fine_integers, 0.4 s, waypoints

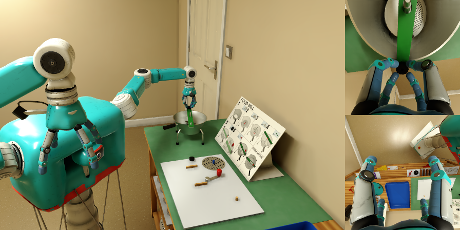R 411 -236 497, 0 0 -100, 0 100 0, 126, tips 0 -73 123, 72 0 123, 0 72 123, -72 0 123. L 71 804 169, 0 1 -100, -9 -100 -1, 27, tips 0 20 122, 20 0 122, 0 -21 122, -21 0 122. Base. Camera 892 -527 830, -53 74 -42, 82 58 0
41108,-23595,49652,-15,-31409,-3,12610,0,-7257,12321,7238,0,12328,0,7238,12328,-7238,0,12328,7067,80417,16933,-31318,1411,63,2719,0,1961,12210,1976,0,12176,0,-2098,12250,-2065,0,12214,0,0,0

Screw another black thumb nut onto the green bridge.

41181,-23614,49616,3,-31407,-4,12610,0,-7253,12323,7235,0,12329,0,7235,12329,-7235,0,12329,8912,77772,20701,-31286,-1984,76,5230,0,3279,12316,3440,0,12290,0,-3248,12334,-3273,0,12322,1,0,1
